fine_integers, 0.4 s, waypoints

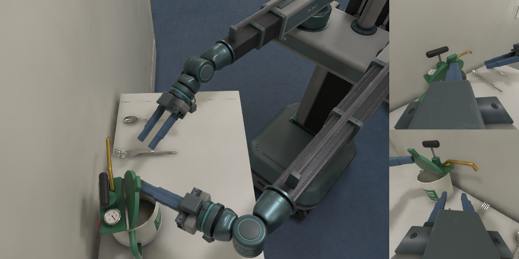R 827 -196 993, 92 7 -39, -2 -97 -23, 36. L 937 -64 1057, 25 -96 -12, -97 -26 1, 0. Camera 1083 219 1701, -42 -40 -81, -68 73 0
82737,-19592,99315,-24721,2091,-16170,3600,93691,-6369,105709,15010,-11473,13202,0

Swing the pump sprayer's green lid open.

81598,-20147,95101,-27001,5408,-14423,3600,94972,-6591,106891,14346,-11392,13284,0
